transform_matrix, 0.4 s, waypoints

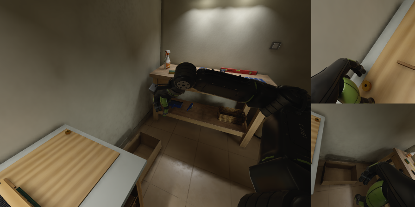R 468 -284 262, -1 0 -100, 100 0 -1, 30, tips 15 24 124, 24 69 125, 6 69 125, -10 40 66, -21 39 59. L 628 507 53, -2 -1 -100, -99 -17 2, 62, tips 15 -8 125, 23 -85 126, 7 -85 126, -10 -40 66, -21 -39 59. Base. Camera 101 -44 586, 73 -42 -54, -50 -87 0
right matrix: 0.001 1.000 -0.006 0.468 1.000 -0.001 -0.002 -0.284 -0.002 -0.006 -1.000 0.262; gripper: 0.030; thumb: 0.015 0.024 0.124; index: 0.024 0.069 0.125; middle: 0.006 0.069 0.125; ring: -0.010 0.040 0.066; little: -0.021 0.039 0.059
left matrix: 0.168 -0.986 -0.019 0.628 -0.986 -0.168 -0.007 0.507 0.003 0.020 -1.000 0.053; gripper: 0.062; thumb: 0.015 -0.008 0.125; index: 0.023 -0.085 0.126; middle: 0.007 -0.085 0.126; ring: -0.010 -0.040 0.066; little: -0.021 -0.039 0.059
base: 0.000 0.000 0.000

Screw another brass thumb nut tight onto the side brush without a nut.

right matrix: 0.001 1.000 -0.006 0.467 1.000 -0.001 -0.001 -0.284 -0.001 -0.006 -1.000 0.262; thumb: 0.015 0.025 0.124
left matrix: 0.227 -0.974 -0.008 0.636 -0.974 -0.227 -0.005 0.517 0.003 0.009 -1.000 0.043; index: 0.023 -0.086 0.126
